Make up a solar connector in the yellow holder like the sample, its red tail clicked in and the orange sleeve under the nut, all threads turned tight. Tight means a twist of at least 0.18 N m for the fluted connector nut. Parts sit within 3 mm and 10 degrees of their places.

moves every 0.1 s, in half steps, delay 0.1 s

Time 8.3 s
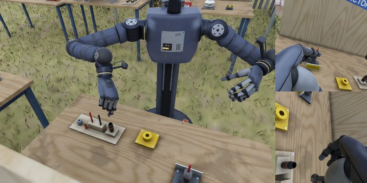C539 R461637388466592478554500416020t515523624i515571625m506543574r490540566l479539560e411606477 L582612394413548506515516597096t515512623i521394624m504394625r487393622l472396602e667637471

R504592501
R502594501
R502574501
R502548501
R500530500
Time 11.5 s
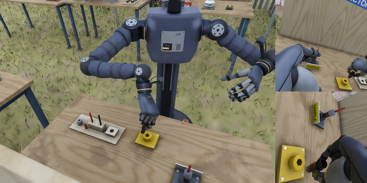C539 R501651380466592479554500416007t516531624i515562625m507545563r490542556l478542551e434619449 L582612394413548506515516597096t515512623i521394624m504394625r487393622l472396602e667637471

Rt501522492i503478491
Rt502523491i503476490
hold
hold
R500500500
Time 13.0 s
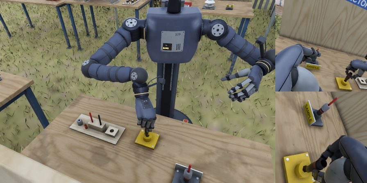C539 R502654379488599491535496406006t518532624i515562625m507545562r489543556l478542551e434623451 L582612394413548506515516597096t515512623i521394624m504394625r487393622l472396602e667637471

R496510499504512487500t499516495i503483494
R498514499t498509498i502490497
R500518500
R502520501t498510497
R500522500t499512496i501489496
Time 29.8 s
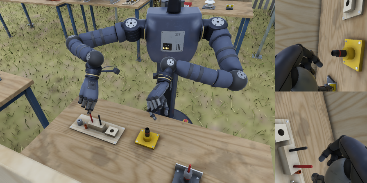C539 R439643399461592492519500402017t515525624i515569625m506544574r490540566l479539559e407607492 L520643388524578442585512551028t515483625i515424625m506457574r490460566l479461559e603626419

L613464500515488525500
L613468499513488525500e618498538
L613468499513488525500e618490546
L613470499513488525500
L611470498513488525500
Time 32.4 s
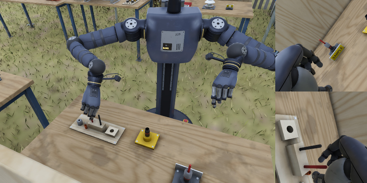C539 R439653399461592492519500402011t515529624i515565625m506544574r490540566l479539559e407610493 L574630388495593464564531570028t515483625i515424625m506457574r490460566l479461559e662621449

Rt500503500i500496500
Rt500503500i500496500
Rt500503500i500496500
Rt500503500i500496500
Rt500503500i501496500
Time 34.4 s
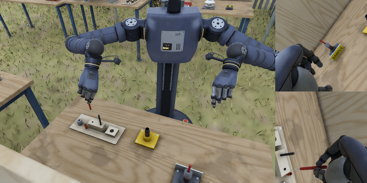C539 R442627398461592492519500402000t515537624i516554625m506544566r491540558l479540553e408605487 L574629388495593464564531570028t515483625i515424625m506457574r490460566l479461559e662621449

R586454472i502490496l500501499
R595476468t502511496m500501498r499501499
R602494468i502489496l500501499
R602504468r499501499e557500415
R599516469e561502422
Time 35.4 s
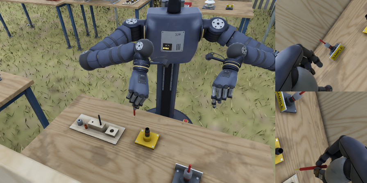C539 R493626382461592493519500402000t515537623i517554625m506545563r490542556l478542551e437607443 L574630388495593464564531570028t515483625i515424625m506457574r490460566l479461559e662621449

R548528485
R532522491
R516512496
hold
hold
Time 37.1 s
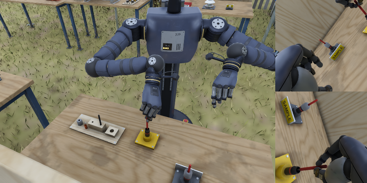C539 R503639379464591482519488403000t515537623i517554625m506545563r490542556l478542551e443616441 L574629388495593464564531570028t515483625i515424625m506457574r490460566l479461559e662621449

R500524500
R499522502
R500520500
R500518500t503510497
R500520500
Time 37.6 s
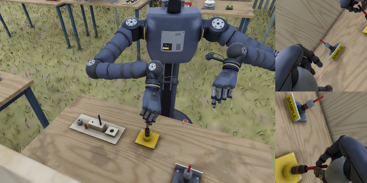C539 R503646379464591481519487403000t515538623i517554625m506545563r490542556l478542551e443619443 L574629388495593464564531570028t515483625i515424625m506457574r490460566l479461559e662621449

R500520500
R498518499
hold
Rt499503499i500496498
Rt499495502i499502502m500498511r500498510l501497509
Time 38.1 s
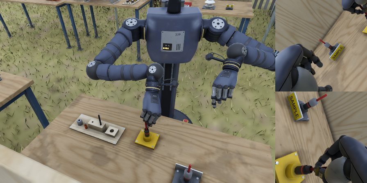C539 R504649379464591482519488403000t516540623i518550624m506545563r490542556l478542551e443621443 L574630388495593464564530570028t515483625i515424625m506457574r490460566l479461559e662621449

Rt499496501m500498508r500498507l501498506
Rt499496501i499503501
R498498499t500495500i499508500m500501504r500500502l500500502
R499492502t500495500i499511500r500500502
R499486502t500496500i499512499m500500503r500500502
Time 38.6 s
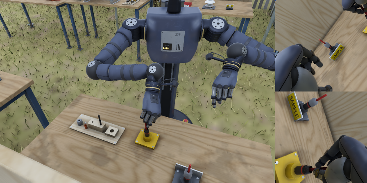C539 R503649379464591482519488403000t515535624i516553626m506543571r490540563l479539557e443621443 L574630388495593464564531570028t515483625i515424625m506457574r490460566l479461559e662621449

R499486502i499506499r500500502l500500501
R499488502i499502500r500500501
R499492502
hold
hold
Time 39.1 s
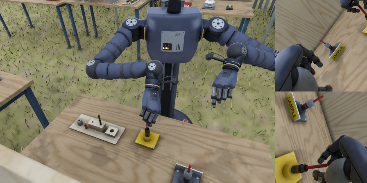C539 R503646379464591482519488403007t515531624i515563625m506543575r490540566l479539559e442619443 L574630388495593464564531570028t515483625i515424625m506457574r490460566l479461559e662621449

hold
hold
hold
hold
hold
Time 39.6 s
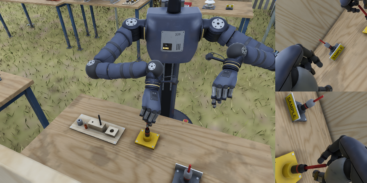C539 R503646379464591482519488403007t515531624i515563625m506543574r490540566l479539559e442619443 L574630388495593464564531570028t515483625i515424625m506457574r490460566l479461559e662621449

hold
hold
hold
Rt500505500i501495500
hold
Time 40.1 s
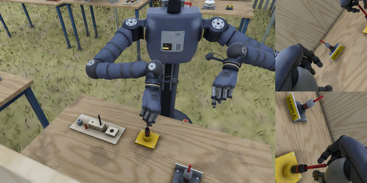C539 R503646379464591482519488403007t515531624i515563625m506543574r490540566l479539559e442619443 L574630388495593464564531570028t515483625i515424625m506457574r490460566l479461559e662621449

Ri501495500
Rt500504500i500495500
Rt500504500i500495500
Rt500504500i501494500
Rt501503499i501496498
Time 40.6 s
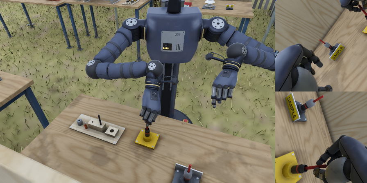C539 R503646379464591482519488403000t515537625i516556626m506543574r490540566l479539559e442619443 L574630388495593464564531570028t515483625i515424625m506457574r490460566l479461559e662621449

Rt501507497i502491496m500500497r500500498l500500498
Rt502512495i502488494r500500497l501500497
Rm500500497
Rt501512496i501489496m500500497r500500497l501501497
Rm500500497r500500497
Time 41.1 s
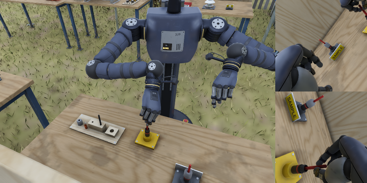C539 R503646379464591482519488403000t515538624i516555625m506543571r490540563l479539557e442619443 L574630388495593464564531570028t515483625i515424625m506457574r490460566l479461559e662621449

Rm500500497l500501498
R500498500m500500497r500500497l500500498
R500496500
R500494500i502489496m500500497r500501497l500501498
R500494500
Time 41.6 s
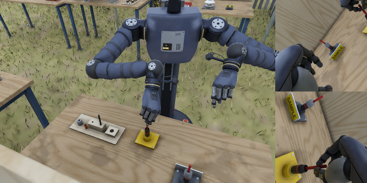C539 R503645379464591482519488403000t515538624i516555625m507544567r490540559l479540553e442619443 L574630388495593464564531570028t515483625i515424625m506457574r490460566l479461559e662621449

Rm500500497r500501498l500501498
hold
hold
R500504500t501508497i501492497m500501499r500501499
R500508500t500502499i500498499m500500501r500501500
Rt500499500i500501500m500500501r500500501l500500501
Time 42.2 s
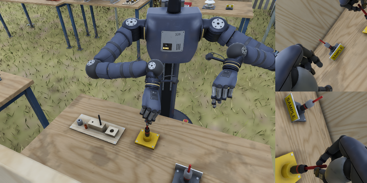C539 R503645379464591482519488403000t515538624i516555625m507544564r490542557l478541551e442619443 L574630388495593464564531570028t515483625i515424625m506457574r490460566l479461559e662621449

Rt500498500i500502500r500499501
Rt500497500i500503500
R500496500t500496500i499505500
R500480500t500492500i499509500m500501503r500499503l500500502
R496462501t500494500m500500504r500499506l500500503
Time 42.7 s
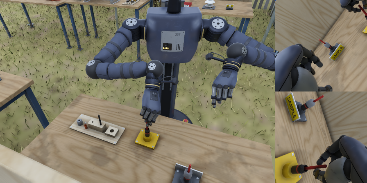C539 R503645379464591482519488403002t515534624i516558625m507544565r490541558l478541552e442619443 L574630388495593464564531570028t515483625i515424625m506457574r490460566l479461559e662621449

R479452506501502496500l500499504e482474505
R455454511501504490500m500500502r500500504l500500503e462478522
R424468517501508482500m500500502e435488549
R399488524504510474500r500500502l500500502
R389498527505512470500m500500502l501498503
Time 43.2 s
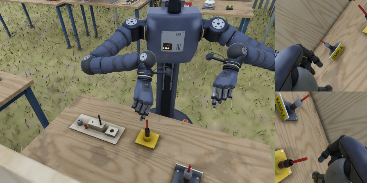C539 R494635381470594483515487402012t515528624i515566625m507544569r490540564l478541556e434615447 L574630388495593464564531570028t515483625i515424625m506457574r490460566l479461559e662621449

R390502525505512470500m499500502
R391508523502512471500
R393512524502512471500m500500502
R392516526504512472500m500500502
R390520525505512470500m500500502
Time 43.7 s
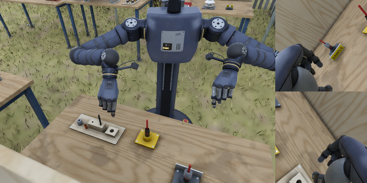C539 R465637388496599489500489401012t515528624i515566625m506544572r490540565l479539559e414614474 L574630388495593464564531570028t515483625i515424625m506457574r490460566l479461559e662621449

R393526524503512470500m500500502
R397532523502512471500
R401542523504512472500
R406550522504512472500
R421556518502510473500
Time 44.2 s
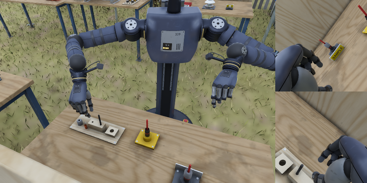C539 R438645394522597492487494401012t515528624i515566625m506544574r490540565l479539559e406607499 L574629388495593464564531570028t515483625i515424625m506457574r490460566l479461559e662621449

R443558514503510478500
R469552507503508484500
R487540502501504490500
R498522501
R500506500501502498500
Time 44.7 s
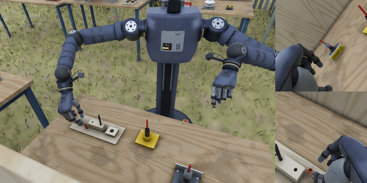C539 R425658397539592491479500402012t515528624i515566625m506544574r490540565l479539559e405606505 L574630388495593464564531570028t515483625i515424625m506457574r490460566l479461559e662621449

hold
R500500500500500500500
hold
hold
R513524500
R523546499
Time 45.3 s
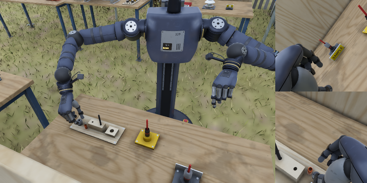C539 R425659397539592491478500402012t515528624i515566625m506544574r490540565l479539559e405606505 L574630388495593464564531570028t515483625i515424625m506457574r490460566l479461559e662621449

R521544498
R511526497
hold
R502502501
hold
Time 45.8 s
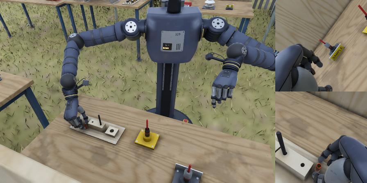C539 R429668397539591491478500402012t515528624i515566625m506544574r490540565l479539559e406609503 L574630388495593464564531570028t515483625i515424625m506457574r490460566l479461559e662621449

hold
Rt501503500i500496500
Ri500495500
Rt500503500
Rt500503501i500495500
Ri501495500
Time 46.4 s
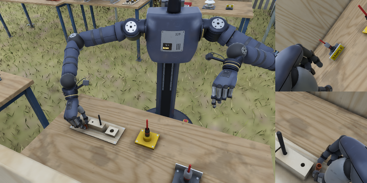C539 R429668397539592491478500402007t515531624i515562625m506544574r490540565l479539559e406609503 L574630388495593464564531570028t515483625i515424625m506457574r490460566l479461559e662621449

Rt500503500i501495500
Rt500505500i501495500
Rt500502499i500498499
Rt500507498i500494498m500500499l500500499
Rt501511496i501490496m500500497r500500497l500500498
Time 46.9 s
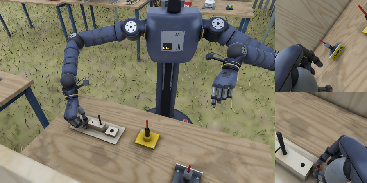C539 R429667397539592491478500402003t515533625i516557626m506544574r490540565l479539559e406609503 L574630388495593464564531570028t515483625i515424625m506457574r490460566l479461559e662621449

R500496500t501513496i502488496l501500497
R500480500m500500497
R500458500m500500497r500500497l501501497
R504434499m500500497
R514416496m500500497r500500497l500500498
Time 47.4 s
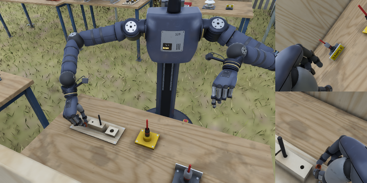C539 R429663397539592491478500402001t515534624i516557625m506544571r491540562l479539556e405608504 L574630388495593464564531570028t515483625i515424625m506457574r490460566l479461559e662621449

R527404494m500500497r499500497l500500498
R541402489e499488481
R559408484m500500497r500501498l500501498
R577420481
R590440479 L500500500
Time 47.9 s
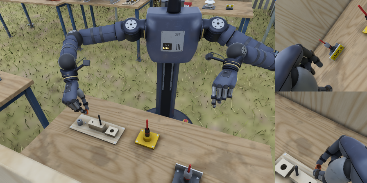C539 R438639395539592491478500402001t515534624i516557625m507544566r490540558l479540553e405605501 L574630388495593464564531570028t515483625i515424625m506457574r490460566l479461559e662621449

R597454475m500500497r499501499l500501499
R604468473
R609480472
R611492473m500501499r500501499l500501499
R610502475
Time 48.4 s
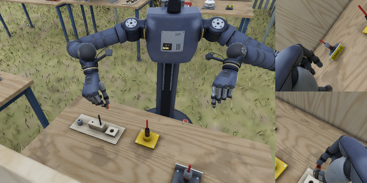C539 R464627388539592491478500402001t515534624i516557625m507544563r490541557l478541552e410611481 L574630388495593464564531570028t515483625i515424625m506457574r490460566l479461559e662621449

R610510475
R606516473e548514423
R595518476
R581520481
R558520486
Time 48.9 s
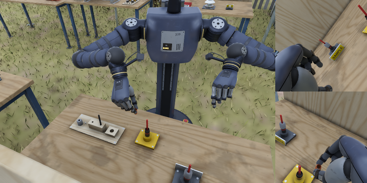C539 R493630381539592491478500402002t515534624i516557625m507545562r490542556l478542551e423616460 L574630388495593464564531570028t515483625i515424625m506457574r490460566l479461559e662621449

R536516492
R516510496
R504504499
hold
hold
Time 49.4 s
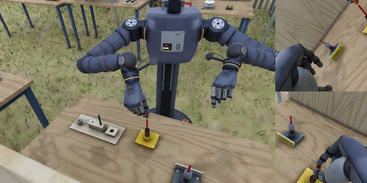C539 R502633379539592491478500402002t515534624i516557625m507545562r490542556l478542551e429618454 L574630388495593464564531570028t515483625i515424625m506457574r490460566l479461559e662621449

R499506498501500498500
R499512498
R499514498
R498518499
R500526500
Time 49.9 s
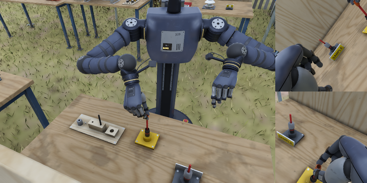C539 R502636378540591491478500402002t515534624i516557625m507545562r490542556l478542551e428619455 L574630388495593464564531570028t515483625i515424625m506457574r490460566l479461559e662621449

R500534500
R500540500
R499544502
R499540502
R500534500
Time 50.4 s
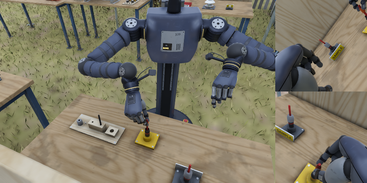C539 R502645379540591491478500402002t515534624i516557625m507545562r490542556l478542551e428624457 L574630388495593464564531570028t515483625i515424625m506457574r490460566l479461559e662621449

R500526500
R500520500
R500516500
R500516500
R500512500
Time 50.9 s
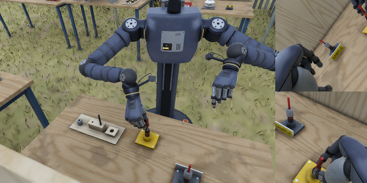C539 R502652379540591491478500402002t515534624i516557625m507545562r490542556l478542551e428627459 L574630388495593464564531570028t515483625i515424625m506457574r490460566l479461559e662621449

R500508500
hold
R502502501
hold
hold
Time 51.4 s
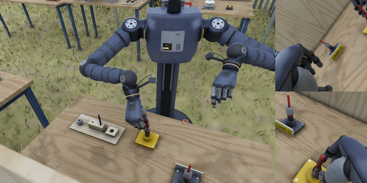C539 R502654379540591491478500402002t515534624i516557625m507545562r490542556l478542551e428628459 L574630388495593464564531570028t515483625i515424625m506457574r490460566l479461559e662621449

Rt502511497r500501500
Rt502506499i501497499m500499503
Rt500489503i499516503m499498524r500500501l500500501
Rt499469502i503535502m497520553r500498503
Rt499463501i504541500m497547558r500499505l501498505
Rt500467497i506527498m500556538r500498508l501497506
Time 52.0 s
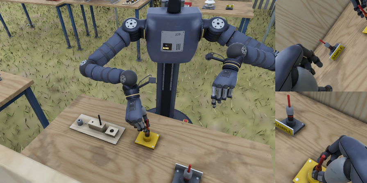C539 R502654379540591491478500402018t515524627i516572628m506543588r490542557l478542551e428628459 L574630388495593464564531570028t515483625i515424625m506457574r490460566l479461559e662621449

Rt501479496i506518496m502540512l500499504
Rt500488497m502520500r500499505l500500502
Rm501512499r500500502l500500502
hold
Ri500501500
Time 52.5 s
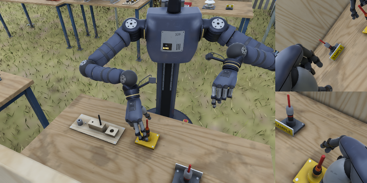C539 R502654379540591491478500402096t515488623i524605624m506602625r490540566l478540557e428628459 L574630388495593464564531570028t515483625i515424625m506457574r490460566l479461559e662621449

Rl501500501
Rt500501500i500498501m500499500
R493488502t500509501i500488501m500490500e491488503
R486472504t500513501m500488500e486478504
R475450505500498500500t500514501i500488500m500488500
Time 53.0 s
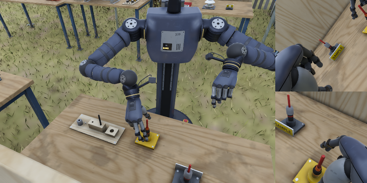C539 R502654379540591491478500402096t515488623i524605625m506606625r490540566l479539559e428627459 L574630388495593464564531570028t515483625i515424625m506457574r490460566l479461559e662621449

R464434510499496502500i500489500m500488500
R441438516498488506500i500488500m500488500
R417460525498480512500t500503498i500488500m500488500
R401480531498474514500t500510500i500489500m500488500
R396494533498472514500t500512500i500495500m500493500
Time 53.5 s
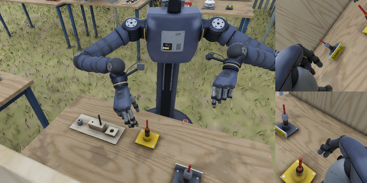C539 R488640382536593494487498401064t515504624i524582625m506584625r490540566l479540559e420618466 L574630388495593464564531570028t515483625i515424625m506457574r490460566l479461559e662621449

R396502533497472516500t500512500i500495500m500495500
R398506532497470516500t501500500i500498500m500499500
R398510532497470516500t501508499i499492499m500493499r500500499l500500499
R398514532497472516500t500503500i500499500m500498500r500501500l500500501
R398520534497472516500t500505500
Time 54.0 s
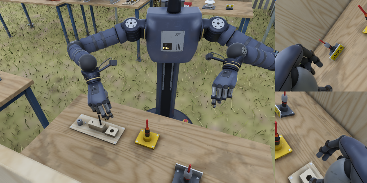C539 R460640391524597499514496401044t515515624i524573625m506575625r490540566l479540559e409611486 L574630388495593464564531570028t515483625i515424625m506457574r490460566l479461559e662621449

R400524535497472516500t500511498i500497499m500496499r500500499l500500499
R402528533497472516500t500501500i500501500m500501500r500499500l500499500
R405536532497470518500t500498500
R414542528497472516500r500500501l500500501
R428546524498476514500
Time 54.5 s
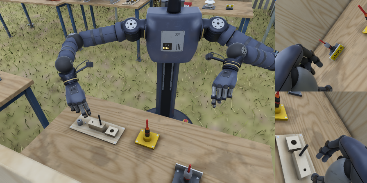C539 R432647400509600501540497408035t515522624i523572625m506573625r490540566l479539559e406606499 L574630388495593464564531570028t515483625i515424625m506457574r490460566l479461559e662621449

R451544517498482512500
R474538509500488508500
R491526503501492504500
hold
hold
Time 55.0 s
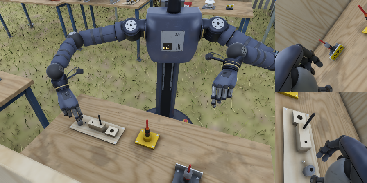C539 R420657404501600500553500415039t515520624i523573625m506574625r490540566l479539560e406607502 L574630388495593464564531570028t515483625i515424625m506457574r490460566l479461559e662621449

hold
R500518500
R500534500
R500542500
R500538500
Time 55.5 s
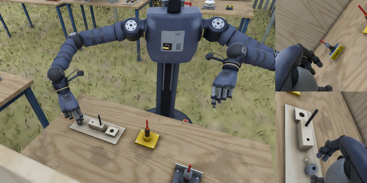C539 R420662404500600501554500416039t515520624i523573625m506574625r490540566l479539560e406608501 L574630388495593464564531570028t515483625i515424625m506457574r490460566l479461559e662621449

R500530500
R500518500
R502510501
hold
R500500500
